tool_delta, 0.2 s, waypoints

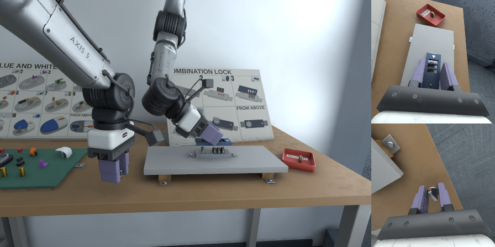R -144 226 421, 0 100 0, -22 0 -98, 25. L 80 179 551, 82 58 7, 8 0 -100, 35. Base. Camera 275, 1 26 97, 100 -3 0

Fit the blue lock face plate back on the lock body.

R500500500500500500475 L495501505500500500466 B500500500
